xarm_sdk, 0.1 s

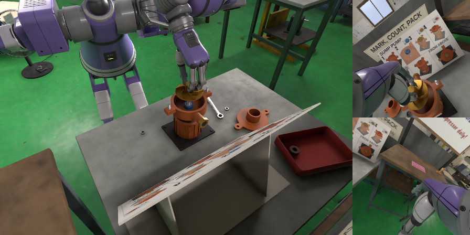R 420 -434 217, 0 0 -100, 100 0 0, 96, tips 15 -12 123, 21 106 124, 4 106 125, -13 107 122. L 520 169 190, 1 0 -100, -98 -21 -1, 16, tips 16 -31 124, 23 -61 125, 6 -63 125, -10 -43 56. Base. Camera 959 -34 550, -66 24 -71, 36 93 -2
right.set_servo_cartesian([419.7, -433.7, 217.0, 180.0, 0.0, 90.0])
right.set_gripper_position(850)
right.move_thumb(14.9, -12.0, 123.1)
right.move_index(21.1, 105.6, 124.2)
right.move_middle(3.9, 106.3, 125.3)
right.move_ring(-12.6, 106.7, 121.6)
left.set_servo_cartesian([519.9, 168.5, 190.4, -179.7, -0.2, -78.2])
left.set_gripper_position(142)
left.move_thumb(15.6, -31.1, 123.7)
left.move_index(23.1, -61.0, 124.9)
left.move_middle(5.6, -63.2, 125.2)
left.move_ring(-9.9, -43.2, 55.9)
base.move(0.0, 0.0, 0.0)

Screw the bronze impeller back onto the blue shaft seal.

right.set_servo_cartesian([419.5, -433.8, 216.9, 180.0, 0.0, 90.0])
left.set_servo_cartesian([520.8, 167.3, 184.9, -179.7, -0.1, -78.1])
left.set_gripper_position(14)
left.move_thumb(17.1, -56.0, 114.3)
left.move_index(21.2, -48.8, 120.6)
left.move_middle(5.6, -50.7, 119.3)
left.move_ring(-9.9, -43.3, 55.9)
base.move(-0.1, 0.0, 0.0)
